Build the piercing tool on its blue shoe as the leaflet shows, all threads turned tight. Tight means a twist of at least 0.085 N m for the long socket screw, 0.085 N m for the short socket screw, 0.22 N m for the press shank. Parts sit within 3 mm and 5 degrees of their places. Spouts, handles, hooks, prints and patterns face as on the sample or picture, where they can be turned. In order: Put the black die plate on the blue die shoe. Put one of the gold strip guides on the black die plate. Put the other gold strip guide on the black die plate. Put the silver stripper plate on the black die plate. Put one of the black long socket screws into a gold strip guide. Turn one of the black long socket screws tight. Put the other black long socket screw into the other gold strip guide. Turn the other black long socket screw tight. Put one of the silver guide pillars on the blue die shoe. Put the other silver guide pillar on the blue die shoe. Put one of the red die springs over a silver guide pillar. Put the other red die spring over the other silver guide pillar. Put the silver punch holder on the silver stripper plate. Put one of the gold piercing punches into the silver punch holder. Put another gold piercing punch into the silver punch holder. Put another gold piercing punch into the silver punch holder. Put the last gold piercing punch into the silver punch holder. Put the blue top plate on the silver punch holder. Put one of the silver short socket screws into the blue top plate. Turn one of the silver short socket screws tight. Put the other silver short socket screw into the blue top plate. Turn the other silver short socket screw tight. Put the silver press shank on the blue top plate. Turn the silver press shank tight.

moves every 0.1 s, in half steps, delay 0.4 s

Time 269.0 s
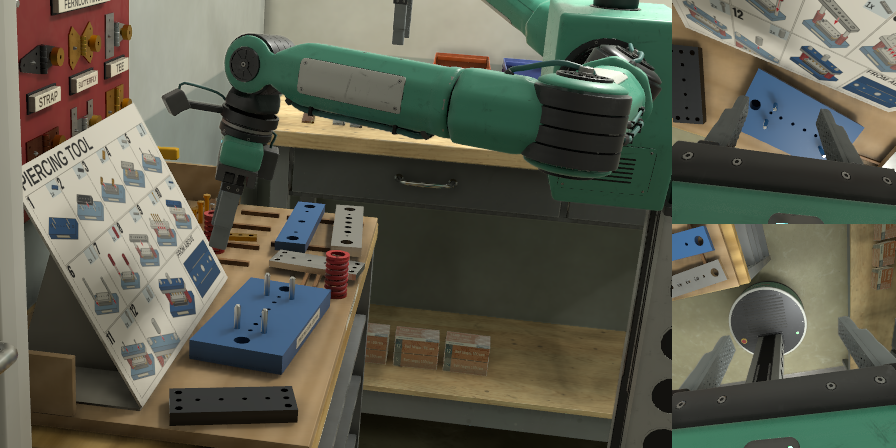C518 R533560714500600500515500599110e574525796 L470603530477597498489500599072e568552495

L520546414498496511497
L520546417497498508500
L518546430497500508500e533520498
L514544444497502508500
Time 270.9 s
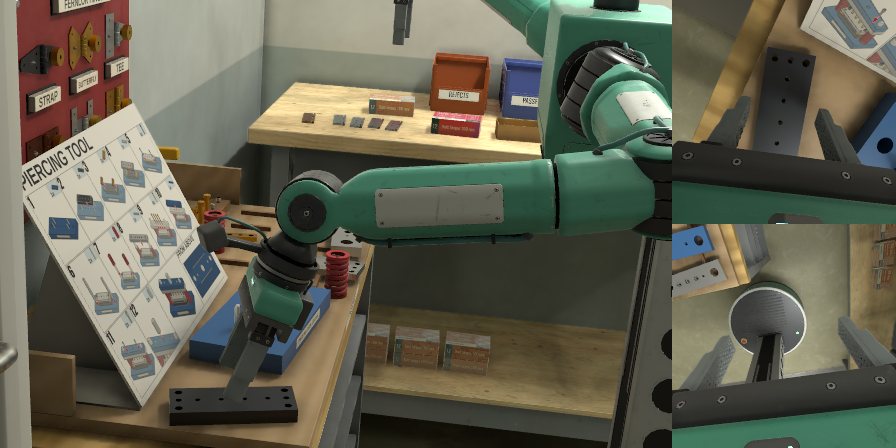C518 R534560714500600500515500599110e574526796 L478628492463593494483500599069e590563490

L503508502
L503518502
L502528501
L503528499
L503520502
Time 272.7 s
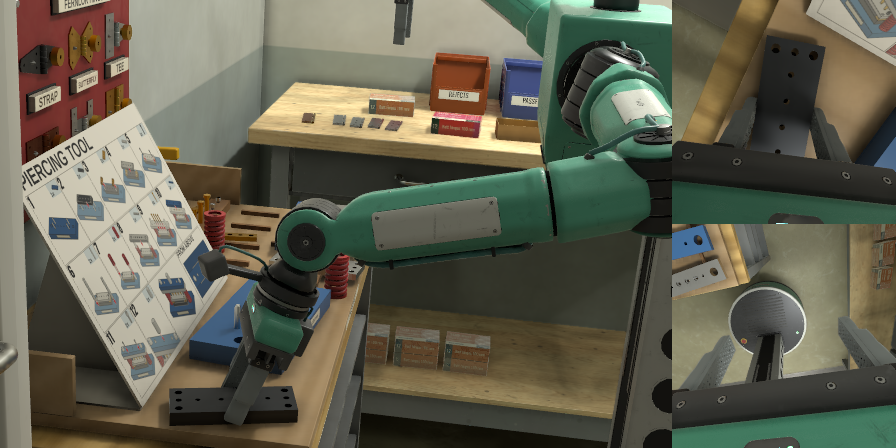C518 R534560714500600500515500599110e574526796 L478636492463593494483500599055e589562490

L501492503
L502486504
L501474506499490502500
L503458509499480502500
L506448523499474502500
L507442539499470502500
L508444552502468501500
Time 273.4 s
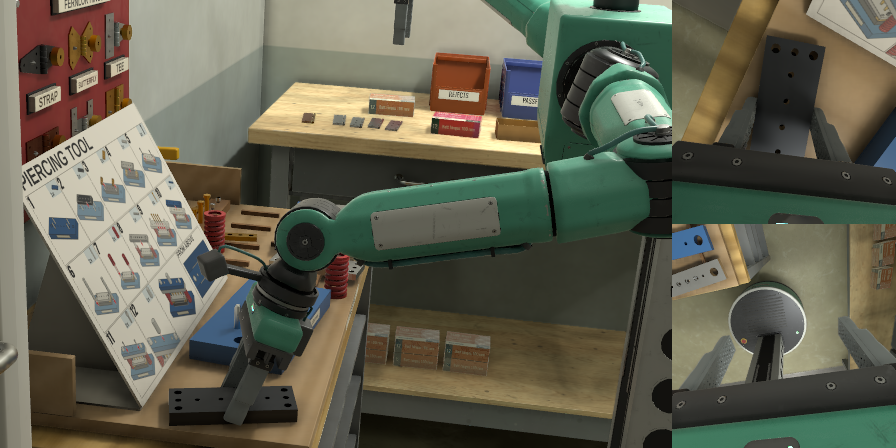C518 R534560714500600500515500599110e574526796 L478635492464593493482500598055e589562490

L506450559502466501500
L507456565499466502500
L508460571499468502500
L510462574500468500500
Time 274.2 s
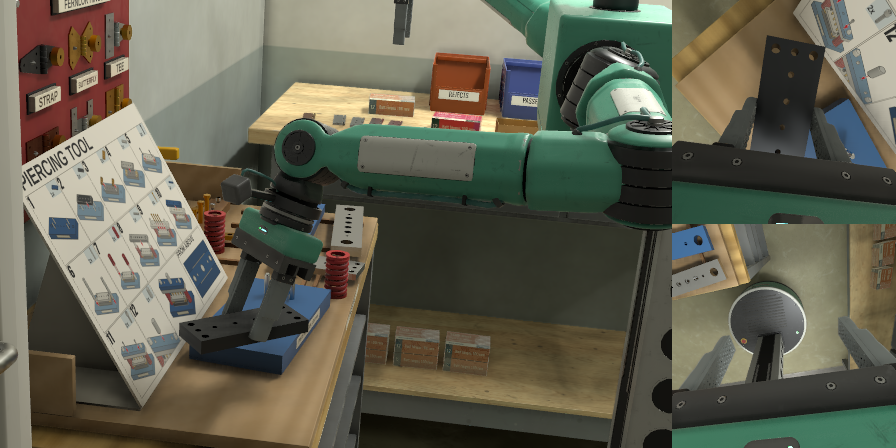C518 R534560714500600500515500599110e574526796 L480618512471593477439500579055e581559491

L508480573499466502500
L510490570500466500500
L511498563500468500500
L508510552500468500500
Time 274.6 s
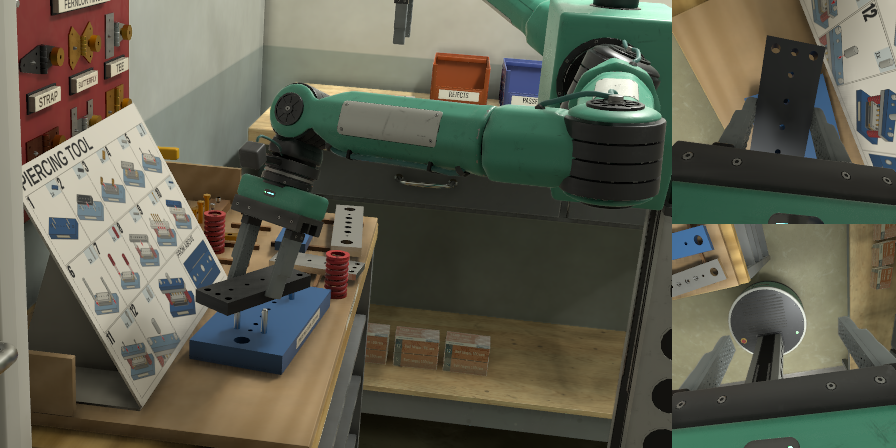C518 R534560714500600500515500599110e574525796 L481613529478593470421501561055e570553494

L507520539499468502500
L507522522499478502500e470492516
L504518508500488500500e480494511
L503506502e488498507
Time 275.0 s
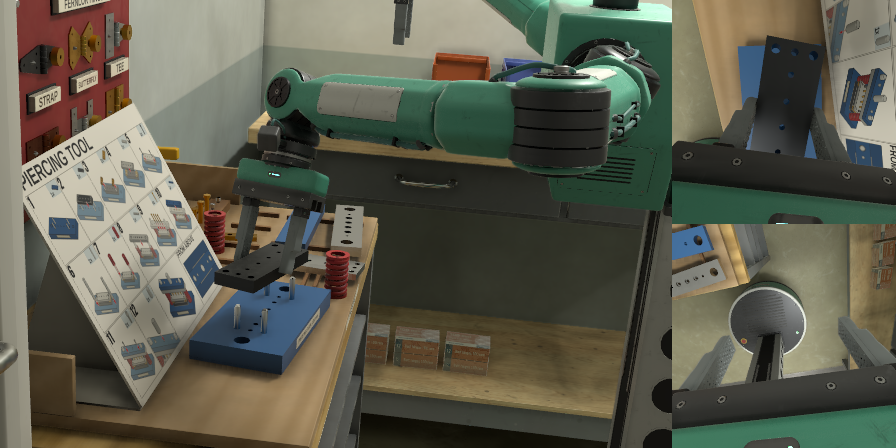C518 R534560714500600500515500599110e574525796 L483613543486593465408501539055e557549500

Le497500501
hold
hold
hold
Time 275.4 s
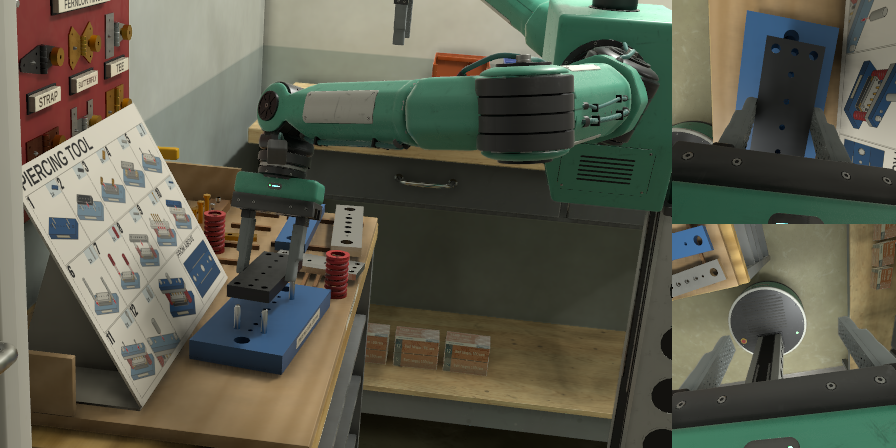C518 R534560714500600500515500599110e574525796 L483619547492593463403501525055e552548502

L503496502
L503500502
L502504504
L502504504
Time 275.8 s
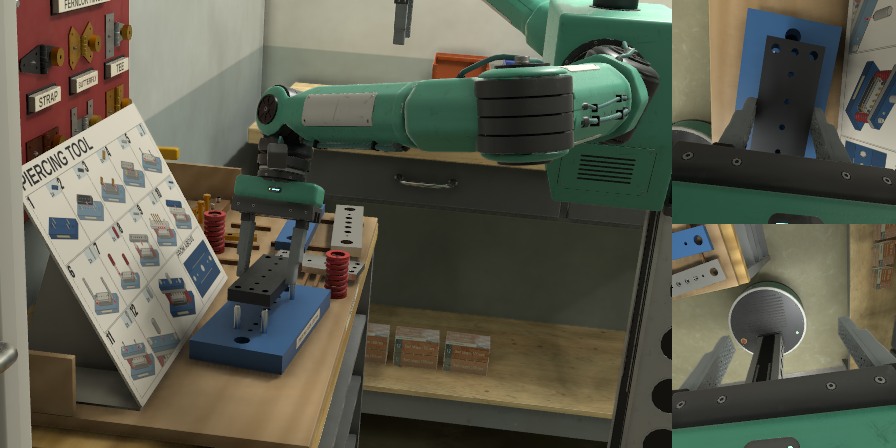C518 R534560714500600500515500599110e574525796 L484619547491593464403501525055e553549502

L503502502
L503502502
L503504502
L503506502
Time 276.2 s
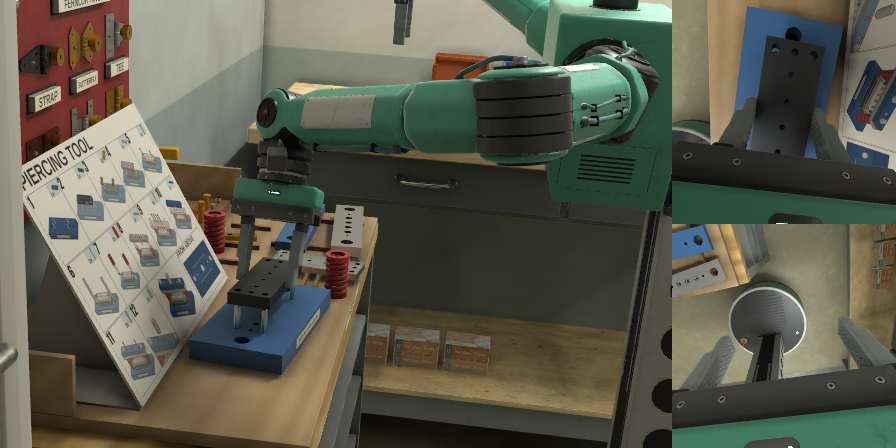C518 R534560714500600500515500599110e574525796 L484621547491593463403501525055e552549502

L503504502499500502500
L503504502
L503504502
L503506502
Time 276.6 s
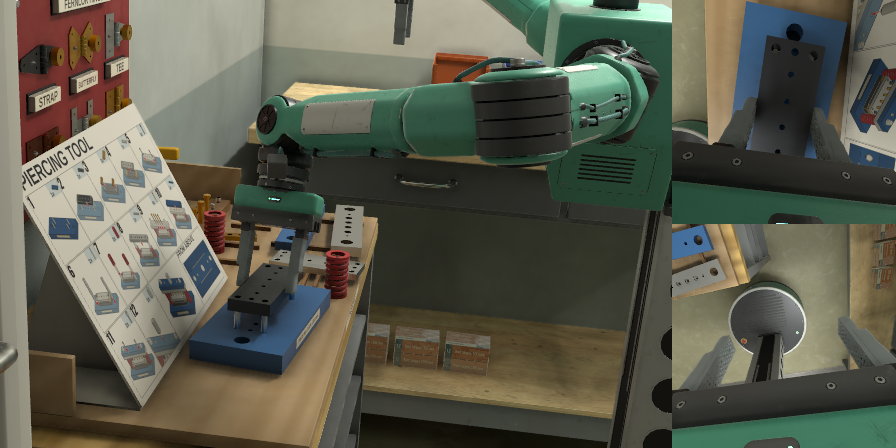C518 R534560714500600500515500599110e574525796 L484623547491593464403501525055e552550502

L503510502
L503512502
L503512502
L503512502
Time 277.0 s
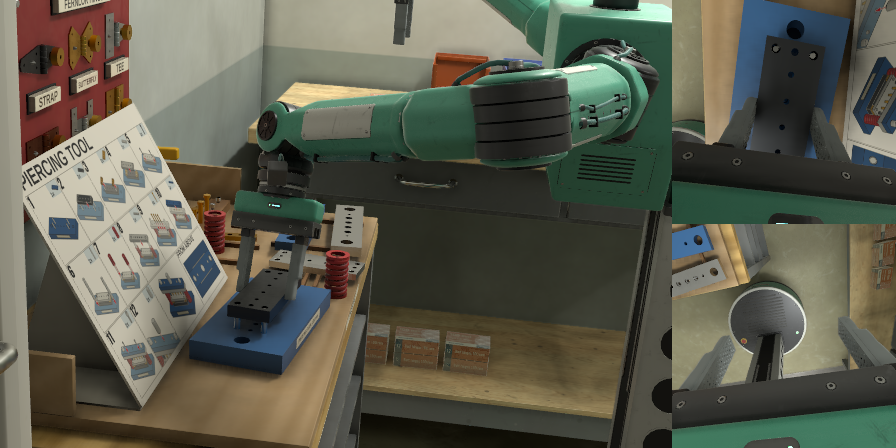C518 R534560714500600500515500599110e574525796 L484625547491593464403500525055e552550502

L503516502
L501494503503500499500
hold
hold
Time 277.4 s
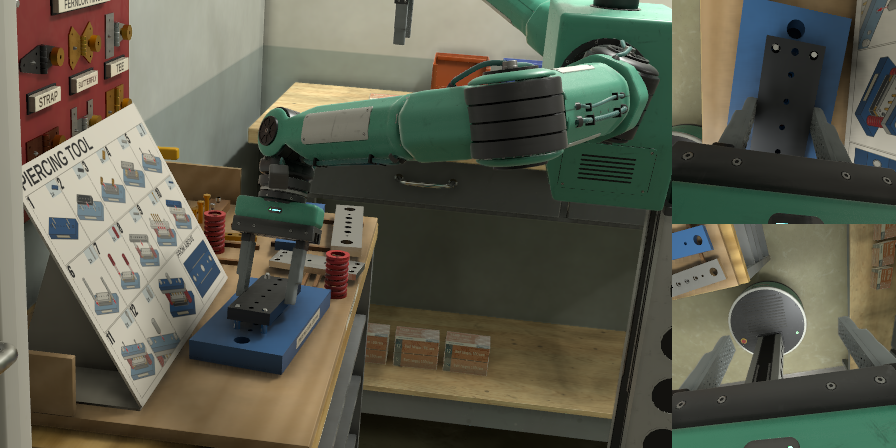C518 R534560714500600500515500599110e574525796 L484626547490592461403500525055e550550503

hold
hold
hold
L503492502500500500500
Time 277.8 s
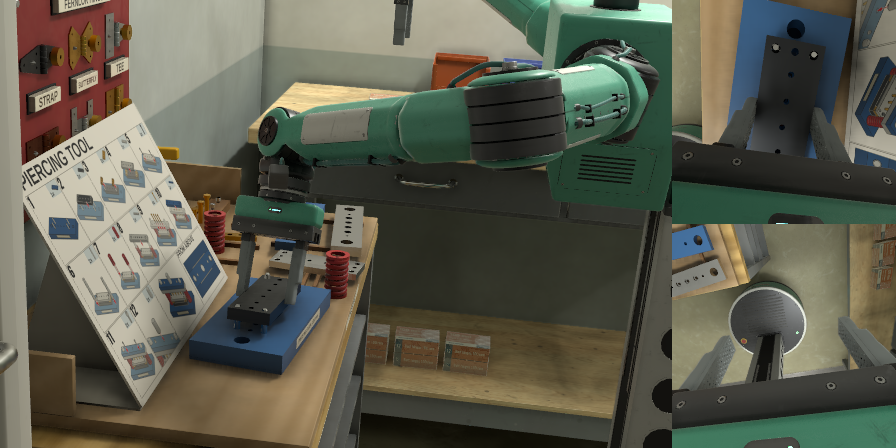C518 R534560714500600500515500599110e574525796 L484626547491592461403501525055e550551503

hold
hold
hold
L502498501500500500510
hold
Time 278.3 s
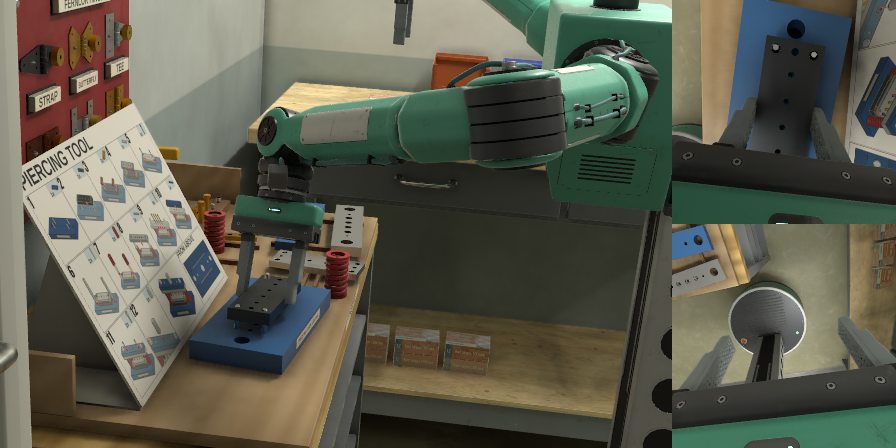C518 R534560714500600500515500599110e574525796 L484626547491592461403501525055e551551503

hold
hold
L502494501503500499500
L503482502506500499500
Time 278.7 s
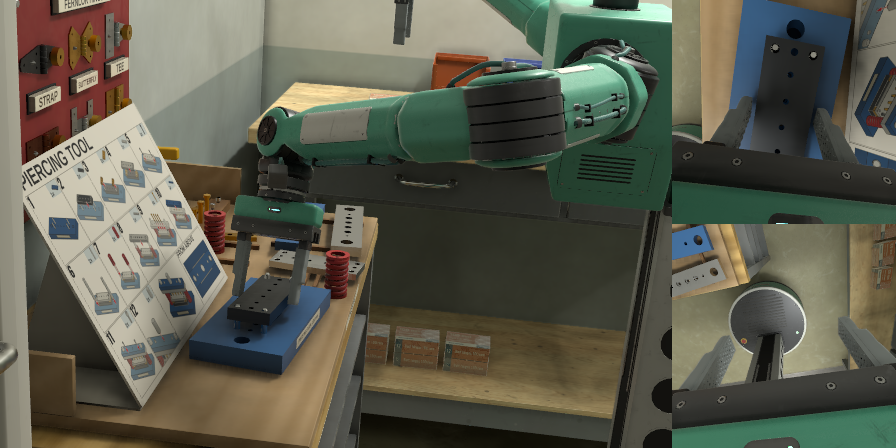C518 R534560714500600500515500599110e574525796 L484626547491592461403501525065e550551503

L503470499507500500487
L501464496514500497500
L497470486521500495474
L493486468529500493500
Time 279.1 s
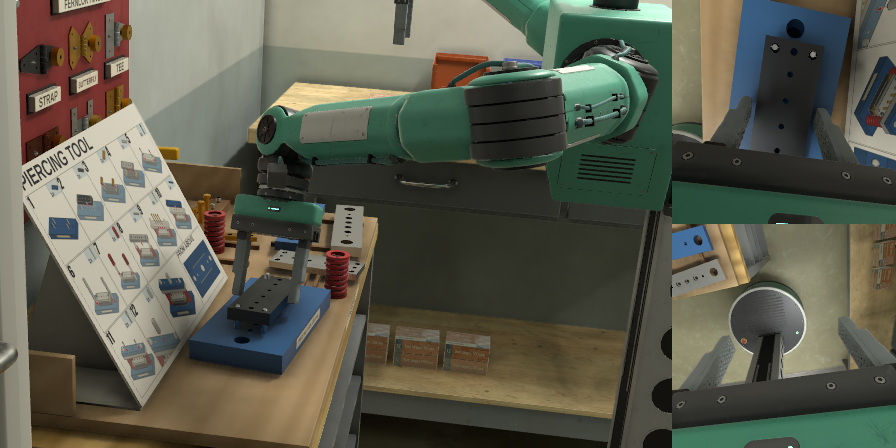C518 R534560714500600500515500599110e574525796 L484625547491593463403501525065e551550502

L490498457534500492478
L491502453536500490500
L492504458532500493492
L495510472521500495500
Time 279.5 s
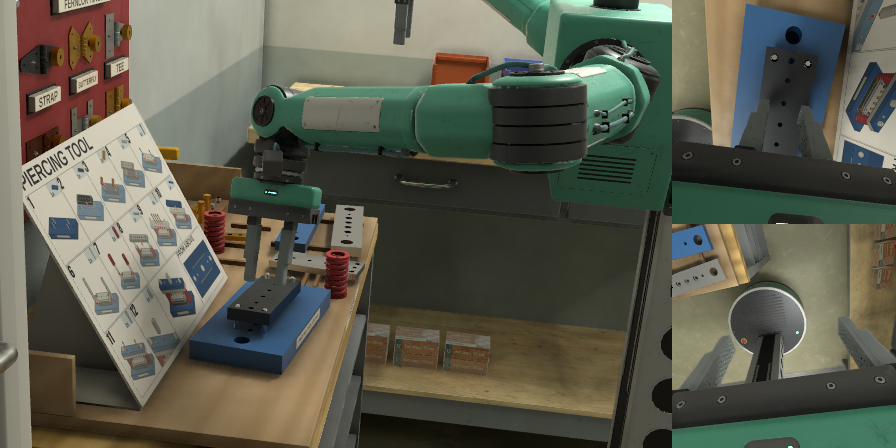C518 R534560715500600500515500599110e574525796 L483619543494597478403500525029e558551499

L497512486511500498500
L499506497
L502500501
L502504501
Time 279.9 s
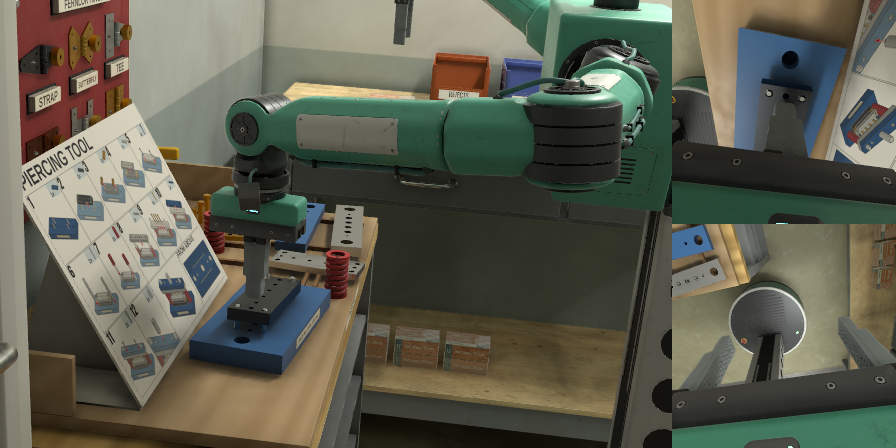C518 R534560714500600500515500599110e574525796 L481621534500600501403500525000e565554496

L503510502
L503512502
L503518502
L503526502
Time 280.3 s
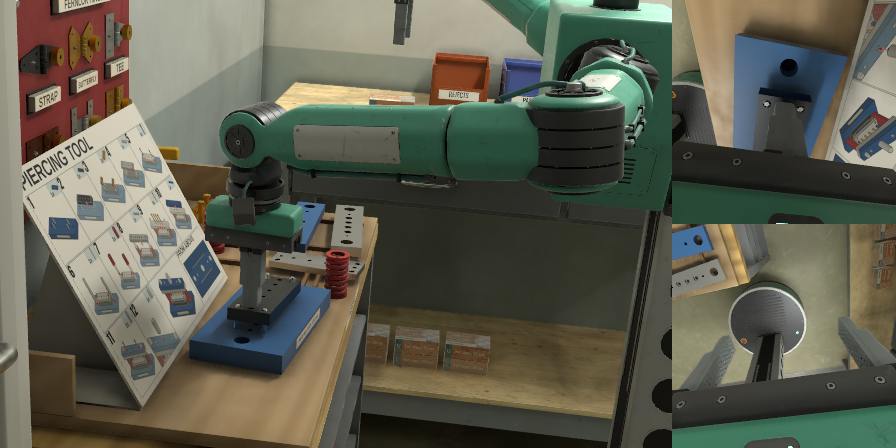C518 R534560714500600500515500599110e574525796 L480623533500600503403500525000e565554496

L502530501
L502528501
L503524502
L504530501
